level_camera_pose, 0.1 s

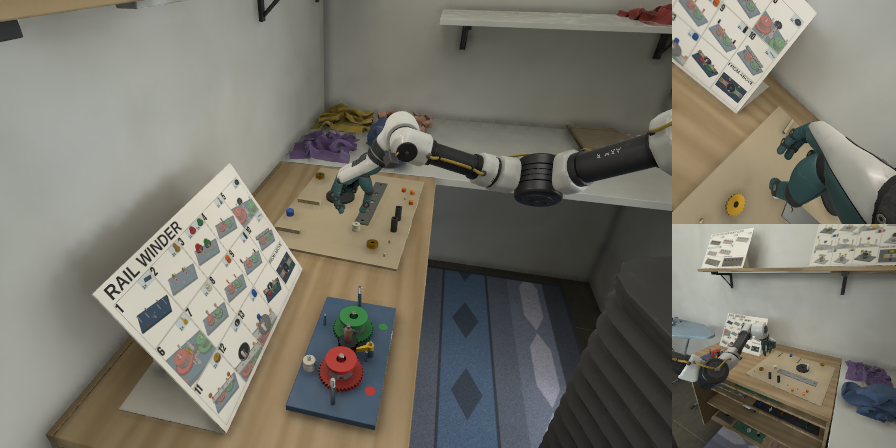R 42 528 898, 0 100 0, -99 0 14, 35, tips 15 22 124, 24 72 125, 7 72 125, -10 40 66, -21 39 59. Base. Camera 642, 0 54 84, 100 0 0
R510632475500600500401500514035t500500500i500500500m500500500r500500500l500500500 B500500500

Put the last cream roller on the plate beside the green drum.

R513634485500600500403500526035r500500499l499500499
